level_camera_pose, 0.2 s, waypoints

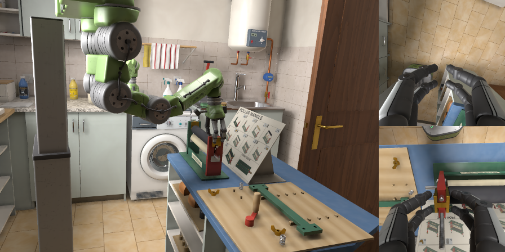R 133 340 1242, 12 99 4, -30 0 95, 37, tips 18 -27 147, 18 26 146, -18 27 146, -18 -27 147. L -334 327 1776, 0 100 0, 85 0 52, 16, tips 18 16 147, 18 -16 147, -18 -16 147, -18 16 147. Base. Camera 524, 1 23 97, 100 -6 0
R533585561512599504470500595037t500500500i500500500m500500500r500500500 L416582694500600500585500552016t500500500i500500500m500500500r500500500 B500500500

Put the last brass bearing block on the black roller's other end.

R533585561512599504470500595038i500501500m500501500r500499500
